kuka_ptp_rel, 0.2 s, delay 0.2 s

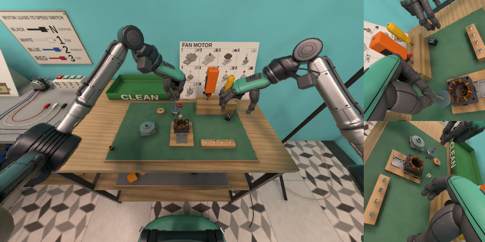R joints 51 46 -22 104 88 -94 -37, 485 -199 154, 0 0 -100, 25 97 0, 74, tips 15 2 124, 24 91 125, 6 91 125, -10 40 66, -22 39 60. L joints 67 23 -39 95 72 -90 -21, 523 25 177, 2 0 -100, -29 96 0, 0, tips 15 -35 126, 17 -53 126, 6 -44 64, -10 -41 58, -22 -41 52. Torso joints 225. Base. Head 0 39. Camera 149 0 455, 68 0 -74, 0 -100 0

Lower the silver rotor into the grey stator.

R: GRIP(74.7)
L: PTP_REL {A1 -0.32, A2 -0.06, A3 -0.27, A4 0.74, A5 -0.30, A6 0.14, A7 0.64}
